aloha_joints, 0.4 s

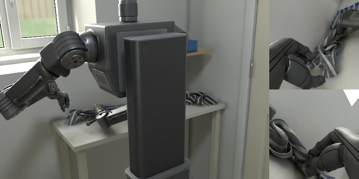R joints 23 5 -55 56 -78 -62 116, 596 -91 832, 75 -23 -63, 60 -18 78, 0, tips 13 34 105, 20 41 105, 4 41 106, -11 39 102, -23 40 92. L joints 38 40 -56 96 52 -40 0, 548 100 922, 15 -15 -98, -70 69 -21, 22, tips 13 -22 105, 18 -57 105, 4 -57 105, -11 -57 102, -24 -59 92. Torso joints 824. Base. Camera -817 525 1420, 82 -50 -29, -53 -85 -3
[0.663, 0.696, -0.981, 1.680, 0.912, -0.699, 0.002, 0.28, 0.013, -0.022, 0.105, 0.018, -0.057, 0.105, 0.004, -0.057, 0.105, -0.011, -0.057, 0.102, -0.024, -0.059, 0.092, 0.395, 0.090, -0.964, 0.975, -1.361, -1.077, 2.017, 0.00, 0.013, 0.034, 0.105, 0.020, 0.041, 0.105, 0.004, 0.041, 0.106, -0.011, 0.039, 0.102, -0.023, 0.040, 0.092, 0.824, 0.000, 0.000, 0.000]

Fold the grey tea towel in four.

[0.598, 0.696, -0.947, 1.739, 0.782, -0.685, 0.109, 0.28, 0.013, -0.022, 0.105, 0.018, -0.057, 0.105, 0.004, -0.057, 0.105, -0.011, -0.057, 0.102, -0.023, -0.059, 0.092, 0.274, 0.302, -0.945, 1.374, -1.266, -0.988, 1.845, 0.00, 0.015, 0.058, 0.094, 0.016, 0.028, 0.099, 0.004, 0.033, 0.102, -0.011, 0.038, 0.102, -0.023, 0.040, 0.092, 0.824, 0.000, 0.000, 0.000]
